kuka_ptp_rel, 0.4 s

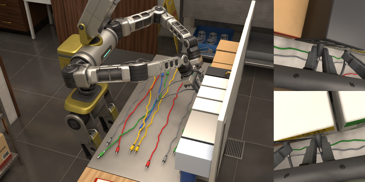R joints 98 -11 -111 61 -96 57 -99, 549 141 182, 45 17 -88, 1 -98 -19, 14. L joints 94 59 -104 97 90 -45 44, 547 238 181, 44 -34 -83, 1 -92 38, 14. Torso joints 450. Base. Camera 812 -1282 1297, -31 72 -62, 93 37 -4

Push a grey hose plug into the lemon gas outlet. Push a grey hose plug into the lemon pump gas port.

R: PTP_REL {A1 0.28, A2 0.37, A3 0.08, A4 1.00, A5 -0.09, A6 -0.06, A7 0.19}
R: GRIP(28.9)
L: PTP_REL {A1 0.20, A2 0.22, A3 -0.01, A4 0.42, A5 -0.18, A6 -0.34, A7 0.19}
L: GRIP(28.9)
